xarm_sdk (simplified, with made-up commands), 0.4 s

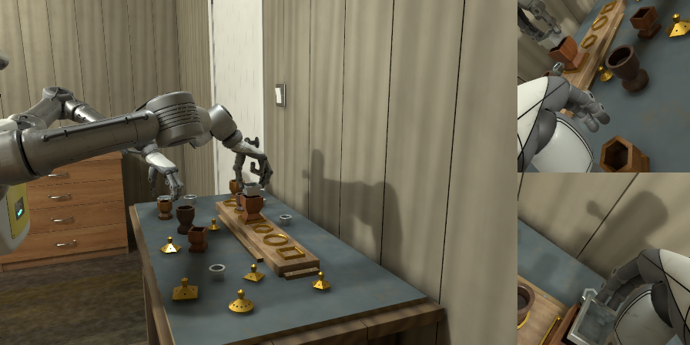R 749 100 984, 0 0 -100, 100 0 0, 49, tips 13 17 134, 26 81 135, 6 82 135, -11 47 61. L 505 317 919, 0 0 -100, -69 72 0, 72, tips 11 -7 134, 26 -95 136, 7 -94 135, -11 -44 71. Base. Camera 335 -1102 1295, 33 92 -21, 94 -34 -1
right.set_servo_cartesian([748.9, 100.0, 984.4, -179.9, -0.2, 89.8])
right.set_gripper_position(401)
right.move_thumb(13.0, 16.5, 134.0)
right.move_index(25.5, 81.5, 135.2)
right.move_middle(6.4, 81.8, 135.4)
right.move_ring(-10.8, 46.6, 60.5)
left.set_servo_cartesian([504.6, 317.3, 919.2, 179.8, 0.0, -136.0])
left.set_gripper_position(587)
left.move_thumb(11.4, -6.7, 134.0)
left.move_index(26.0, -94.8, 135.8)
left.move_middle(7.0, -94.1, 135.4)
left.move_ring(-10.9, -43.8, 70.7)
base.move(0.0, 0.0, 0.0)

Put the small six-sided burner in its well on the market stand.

right.set_servo_cartesian([749.5, 99.9, 967.3, -179.8, -0.1, 90.2])
right.set_gripper_position(279)
right.move_thumb(16.0, 25.7, 133.0)
right.move_index(25.7, 77.2, 135.0)
right.move_middle(6.9, 77.3, 134.4)
right.move_ring(-10.8, 46.7, 60.6)
left.set_servo_cartesian([504.0, 316.7, 901.8, 179.8, 0.1, -136.0])
left.set_gripper_position(485)
left.move_thumb(12.8, -13.2, 134.0)
left.move_index(26.0, -89.4, 135.8)
left.move_middle(7.0, -85.9, 135.4)
left.move_ring(-10.9, -43.8, 70.8)
base.move(0.0, 0.2, 0.0)
